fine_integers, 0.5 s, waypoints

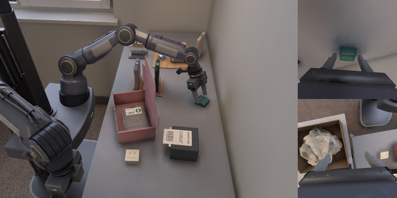R 342 -464 202, 0 0 -100, 0 100 0, 110. L 726 171 37, 33 -18 -93, 48 88 0, 68. Base. Camera 612 -760 876, -11 72 -69, 99 16 0
34215,-46430,20199,0,-31396,-17,11000,72644,17142,3750,6780,26818,-1298,6809,0,0,0

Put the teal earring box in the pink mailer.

34234,-46402,20203,0,-31406,-8,11000,73263,16832,1923,6774,26812,-1302,6809,-4,13,1
